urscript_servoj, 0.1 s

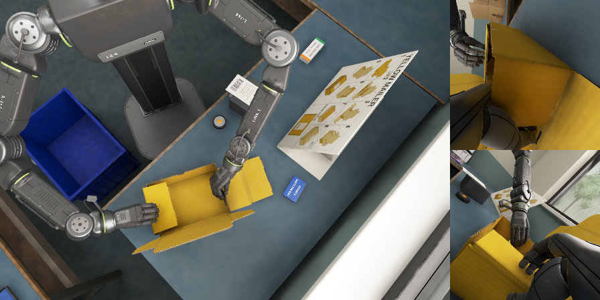R joints 61 49 -78 76 140 -51 -88, 550 -159 86, 9 43 -90, 14 89 44, 34, tips 12 16 105, 18 63 105, 3 62 105, -11 63 102, -24 65 92. L joints 85 34 -125 86 -6 0 44, 587 79 27, 61 -6 -79, 5 100 -4, 0, tips 10 -32 104, 17 -40 105, 2 -42 104, -11 -43 102, -24 -44 92. Torso joints 727. Base. Camera 704 27 1045, -24 11 -96, 41 91 1
servoj([1.0600, 0.8518, -1.3537, 1.3198, 2.4500, -0.8887, -1.5342]) # right
rq_move(148) # right
set_thumb([0.012, 0.016, 0.105]) # right
set_index([0.018, 0.063, 0.105]) # right
set_middle([0.003, 0.062, 0.105]) # right
set_ring([-0.011, 0.063, 0.102]) # right
set_little([-0.024, 0.065, 0.092]) # right
servoj([1.4915, 0.5856, -2.1767, 1.5093, -0.1114, 0.0039, 0.7648]) # left
rq_move(255) # left
set_thumb([0.010, -0.032, 0.104]) # left
set_index([0.017, -0.040, 0.105]) # left
set_middle([0.002, -0.042, 0.104]) # left
set_ring([-0.011, -0.043, 0.102]) # left
set_little([-0.024, -0.044, 0.092]) # left
set_torso([0.727])
set_base([0.000, 0.000, 0.0000])

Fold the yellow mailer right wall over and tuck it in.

servoj([1.0609, 0.8479, -1.3551, 1.3151, 2.4486, -0.8899, -1.5336]) # right
set_middle([0.003, 0.063, 0.105]) # right
servoj([1.5105, 0.5546, -2.2182, 1.4631, -0.0751, 0.0630, 0.8044]) # left
set_thumb([0.022, -0.072, 0.077]) # left
set_index([0.015, -0.021, 0.094]) # left
set_middle([0.004, -0.034, 0.099]) # left
set_ring([-0.010, -0.038, 0.100]) # left
set_little([-0.028, -0.040, 0.091]) # left
set_base([0.000, 0.000, 0.0001])
